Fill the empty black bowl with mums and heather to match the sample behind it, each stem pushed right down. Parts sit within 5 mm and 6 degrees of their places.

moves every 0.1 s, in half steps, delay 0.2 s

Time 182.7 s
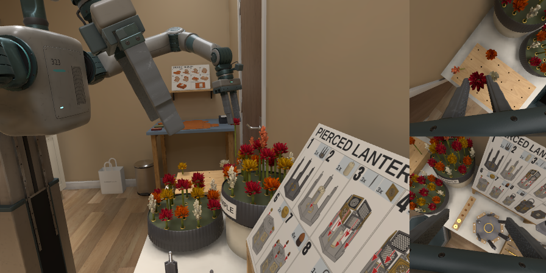C513 R484514349535593514537500407128e395473289 L527542498516598486431501428038e466449572

L411498401498502501500e523472441
L410504399e527476434
L410506399e528478425
L410506399e530478416
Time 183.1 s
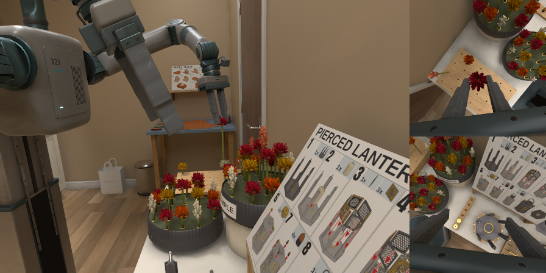C513 R483514349535593514537500407128e395473289 L513539481516598486430501428038e468442564

L411506401e528480411
L411506401e528484402
L411510401e526486397
L413518402e527492392
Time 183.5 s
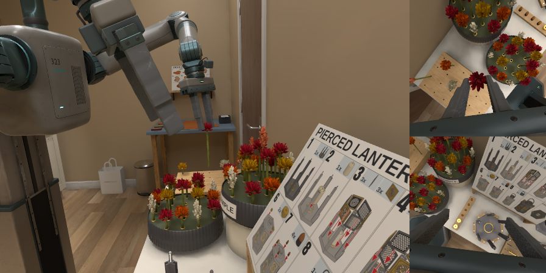C513 R483514349535593514537500407128e395473289 L498540464516598486430501428038e473437551

L423538414e530510396
L436560431e531528406
L455566451
L468560468
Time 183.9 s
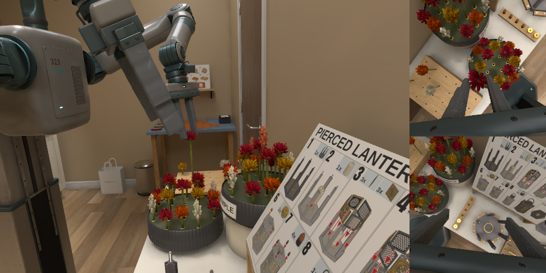C513 R483514349535593514537500407128e395473289 L484545448516598486430501428038e477435533

L481538485
L488518495
hold
hold
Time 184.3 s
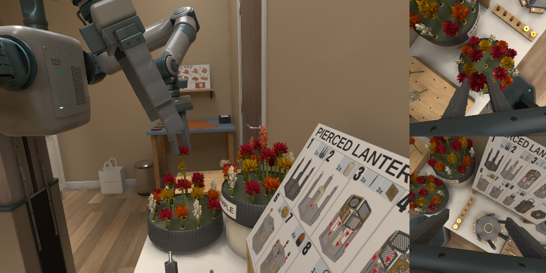C513 R484514349535593514537500407128e396473289 L480554442515598485430500429038e482441522

hold
hold
hold
hold
L499498504
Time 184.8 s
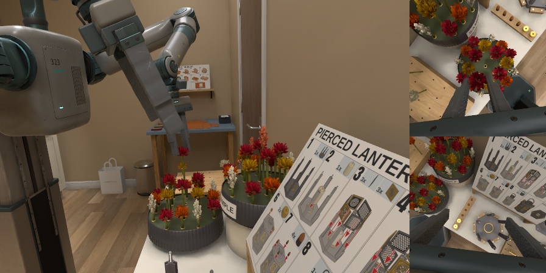C513 R483514349535593514537500407128e395473289 L479554442515598485430500429038e482441522

hold
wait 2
L497522503
L495542504
L495552504
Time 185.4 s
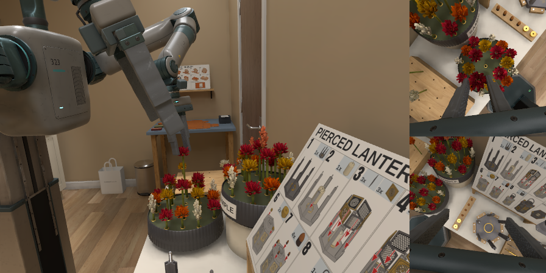C513 R483514349535593514537500407128e395473289 L479554442515598485430500429038e482441522

L497546503
L499550502
L499556502e515544485
L497558503
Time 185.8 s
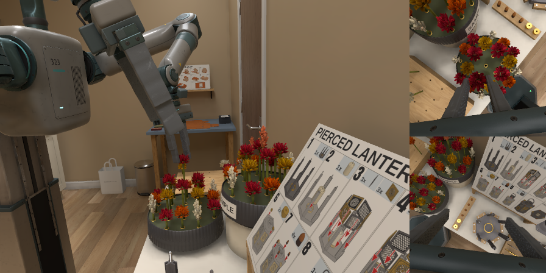C513 R484514349535593514537500407128e395473289 L479562442515598485430500429038e484447520

L497548503
L497530503
hold
hold
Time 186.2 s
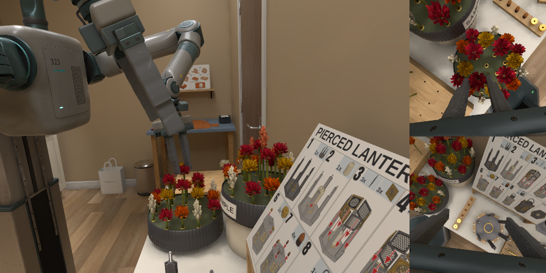C513 R483514349535593514537500407128e395473289 L479571442515598485430500429038e486455518

hold
hold
hold
L499504502501500502511
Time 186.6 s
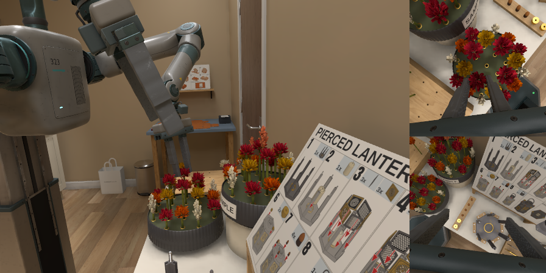C513 R483514349535593514537500407128e395473289 L479572442516598485430500429038e487456518

hold
hold
hold
L499482502
L499456504
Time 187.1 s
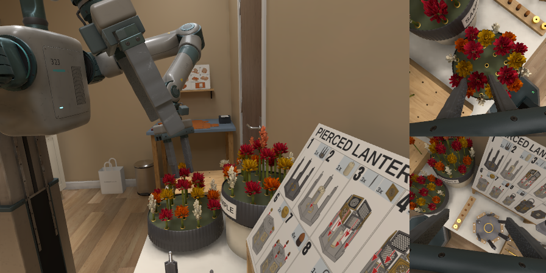C513 R484514349535593514537500407128e395473289 L479573442515598485430500429049e487457518

L513430515
L530414533e475430551
L554424557e472438575
L575448578e474462591
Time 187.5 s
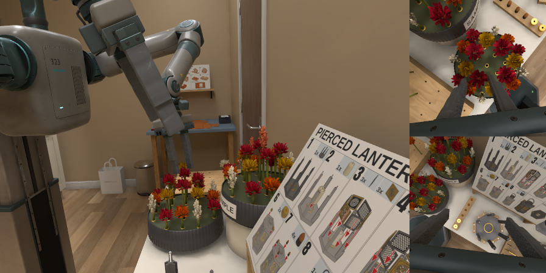C513 R484514349535593514537500407128e395473289 L480568443515598485430500429049e486452520

L589474591500500500493e478490598
L596488595e483522607
L599494598e484542609
L597496599
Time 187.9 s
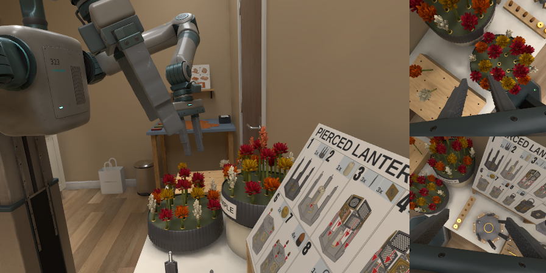C513 R483514349535593514537500407128e395473289 L491558454515598485430500429042e481444535

L598494601
L597494599
L597494599
L597494599
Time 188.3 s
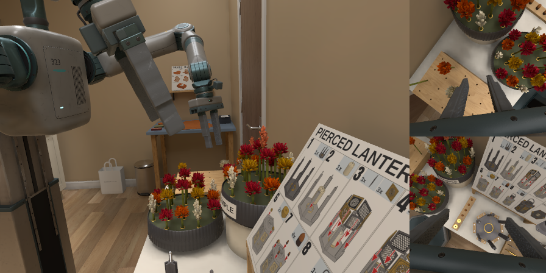C513 R484514349535593514537500407128e395473289 L508557470514598485430499429042e478450552

L599494598e486522539
L599496598
L597496597
L592496594
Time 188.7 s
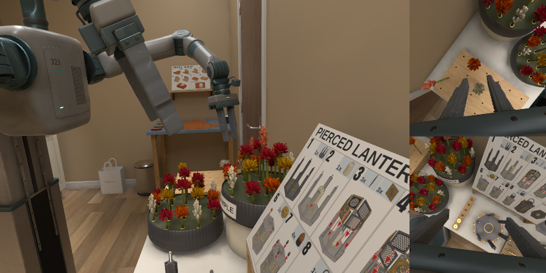C513 R483514349535593514537500407128e395473289 L525556486514598485430499429042e474455563

L580498583
L566498568
L545498547
hold
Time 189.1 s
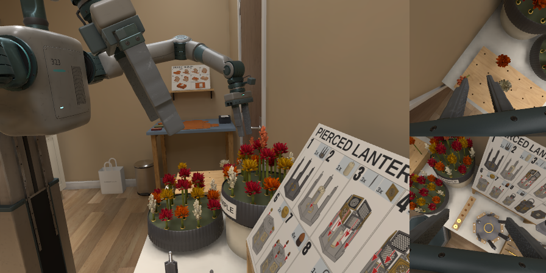C513 R484514349535593514537500407128e395473289 L541556502514598485430499429042e473460567

hold
hold
L499498502500498500500
hold
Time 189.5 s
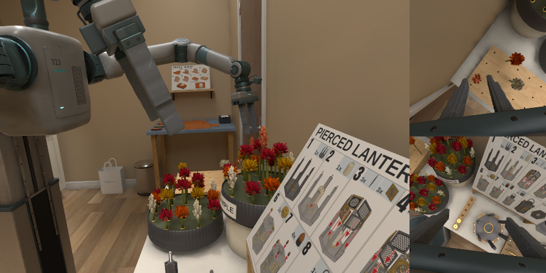C513 R484514349535593514537500407128e395473289 L547556508515598485430500429042e473462568

hold
L498536501e509516489
L498568501e515534485
L496578501e515538485
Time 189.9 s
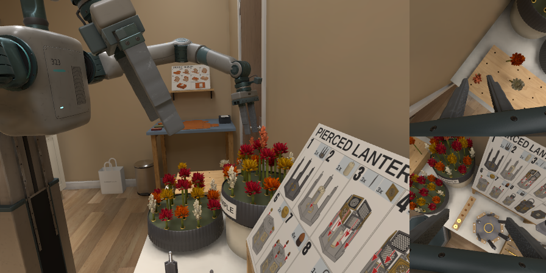C513 R484514349535593514537500407128e395473289 L547556508515598485430500428042e473462568

L499558502
L497530503
hold
hold
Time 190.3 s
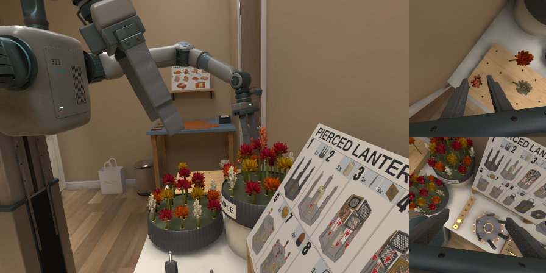C513 R484514349535593514537500407128e395473289 L547568508514598485430499428042e475467566

L496500501499500498478
hold
hold
L499500502500500500500
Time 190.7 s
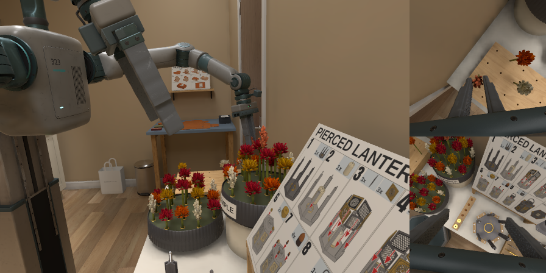C513 R483514349535593514537500407128e395473289 L547568508515598485430500428025e475468566

L499494502500500500493
L499472502500500500504
L498442501
L498406499
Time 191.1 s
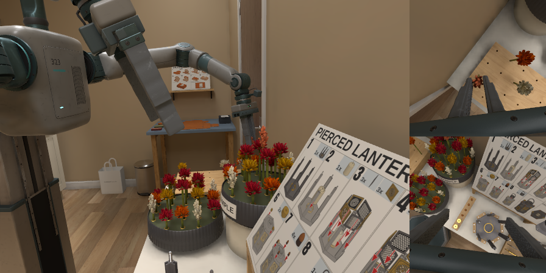C513 R484514349535593514537500407128e395473289 L547568508515598485430500428024e475468566

L493382496e488442501
L475378480e485430498
L459384458
L440400438
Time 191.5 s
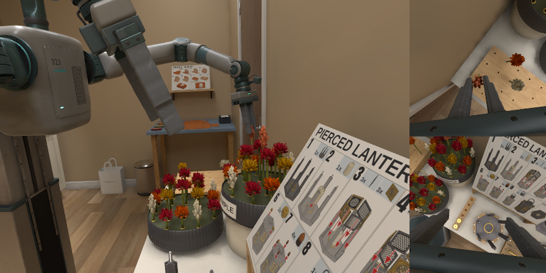C513 R483514349535593514537500407128e395473289 L547553507515598485431500428024e473461568

L430410424
L425416420
L422420416e493438469
L419430413
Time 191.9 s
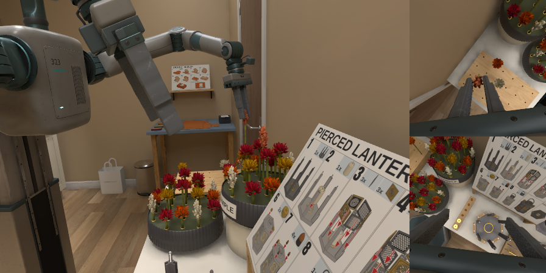C513 R483514349535593514537500407128e395473289 L537536497516598486431501428024e470449567

L416442410
L413456407
L409468401e506454442
L407476400e508454433
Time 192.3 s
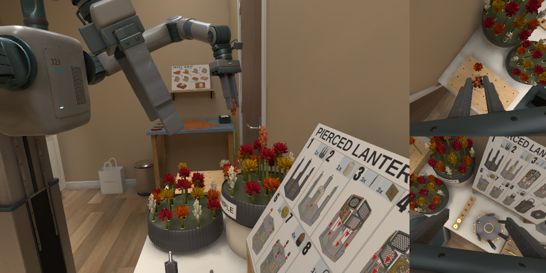C513 R483514349535593514537500407128e395473289 L526525483516598486431500428024e468439562

L407480400e509456429
L407480400500502500500e507460425
L407480400e508462419
L407478400e504460413
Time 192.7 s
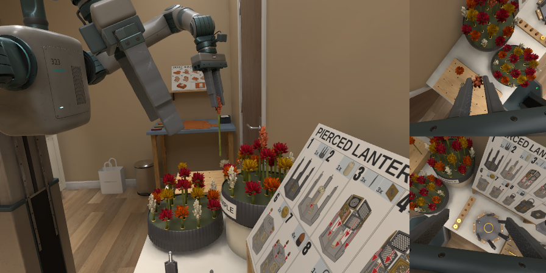C513 R484514349535593514537500407128e395473289 L509520464515598486431501428024e469430552

L407482402e501462410
L407490402e501466404
L411506407e503476401
L428544425e515500408
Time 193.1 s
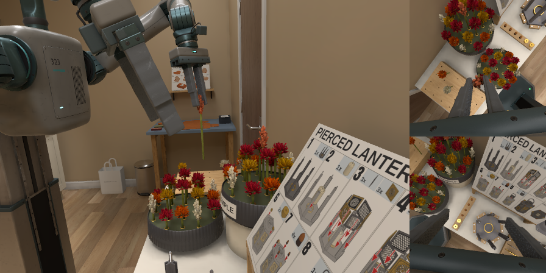C513 R483514349535593514537500407128e395473289 L494517447516598486430501428024e469423537

L447584447e526524418
L465612466e533544428
L474616476e536552436
L480600483e530550446
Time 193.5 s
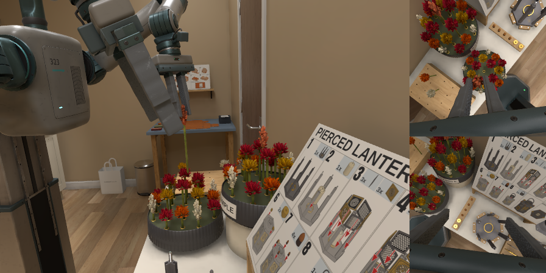C513 R483514349535593514537500407128e395473289 L482526434516598486430501428024e471421521

L484576488e523540458
L488544493e515526473
L491520498e509516487
Le505508494
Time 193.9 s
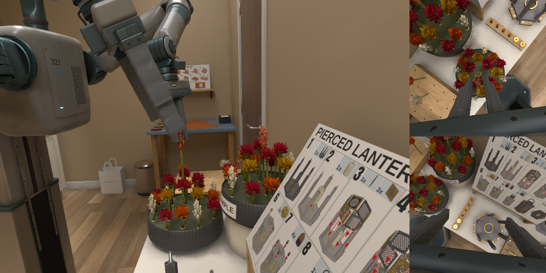C513 R484514349535593514537500407128e396473289 L480543431515598486430501428024e476428511

hold
hold
hold
L501524502
L502548499
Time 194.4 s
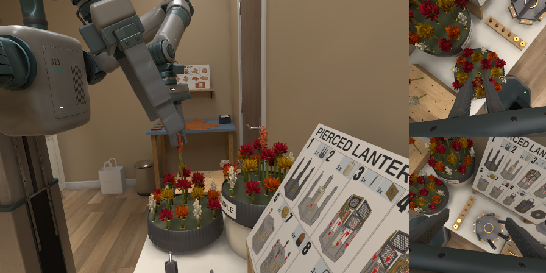C513 R483514349535593514537500407128e395473289 L479544430515598486430501429024e477430510

L502554499
L501540502e512528484
L499528502e507518490
L497522503e507518490
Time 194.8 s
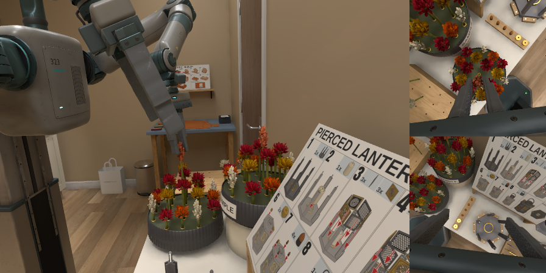C513 R483514349535593514537500407128e395473289 L479550430515598486430501429024e479434508

L495516504e507514494
Le503508497
hold
hold
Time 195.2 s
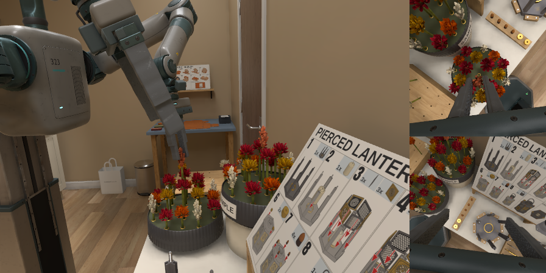C513 R483514349535593514537500407128e395473289 L479555430515598486430501429024e480437506

hold
hold
L499518502
L499538502
L499550502
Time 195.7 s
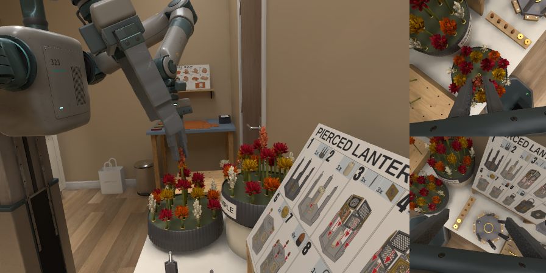C513 R483514349535593514537500407128e396473289 L479555430515598486430501429024e480437506

L499544502
L499528502
hold
hold
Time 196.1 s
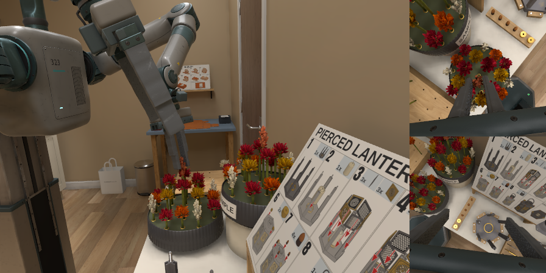C513 R484514349535593514537500407128e396473289 L480563430515598486430500429024e482442505

hold
hold
hold
L499504502501500502513
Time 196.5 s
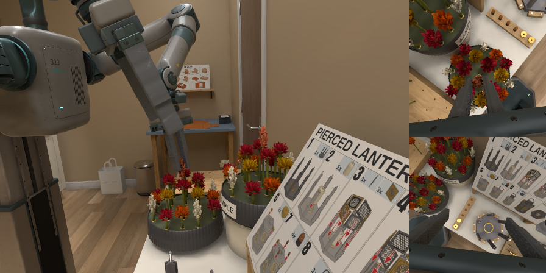C513 R483514349535593514537500407128e396473289 L479563430516598486430501429024e482443504

hold
hold
hold
L495486504e496486499
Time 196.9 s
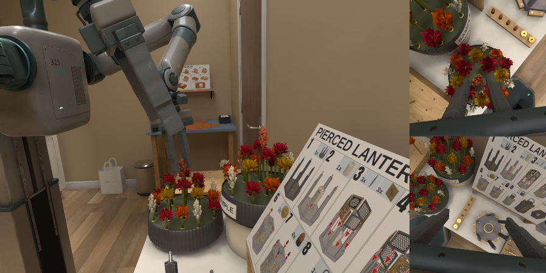C513 R484514349535593514537500407128e396473289 L480564430515598486430500429037e482444504

L490464507e490470507
L484440515e483452520
L472420527e476438534
L463410538e470430546
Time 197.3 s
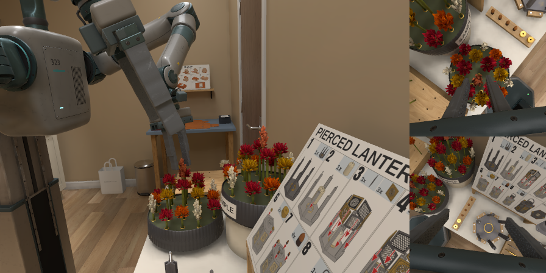C513 R484514349535593514537500407128e396473289 L479561431515598486430500429037e482442504

L455408546e465428552
L452412549e464432554
L451416547
L456426544500500500540
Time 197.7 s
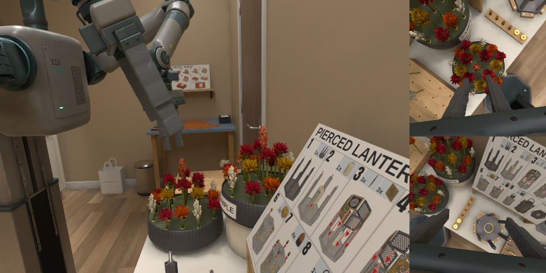C513 R483514349535593514537500407128e395473289 L473546436515598486430500429037e477430511

L462442536500500500540
L472460527500500500540
L485478515500500500527
hold
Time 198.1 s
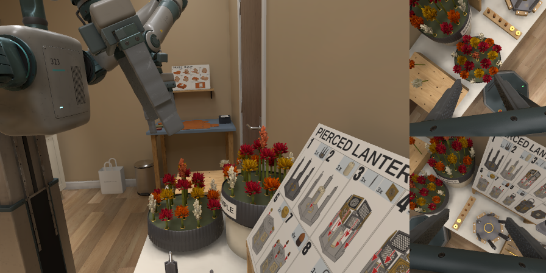C513 R483514349535593514537500407128e395473289 L467535443515598485430500429074e471420520

hold
hold
hold
hold
